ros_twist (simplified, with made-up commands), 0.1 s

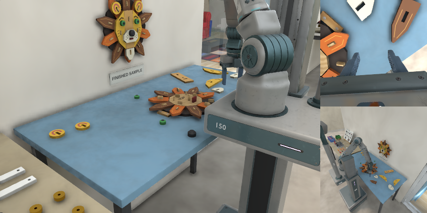R -280 -250 903, -1 0 -100, -76 65 1, 62. Base. Camera 865 269 1302, -71 -58 -39, -63 78 -1

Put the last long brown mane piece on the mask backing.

twist: {linear: {x: -0.256, y: 0.013, z: -0.014}, angular: {x: 0.00, y: 0.02, z: -0.94}}
gripper: {position: 0.062}
cmd_vel: {linear: {x: 0.000, y: 0.000}, angular: {z: 0.00}}
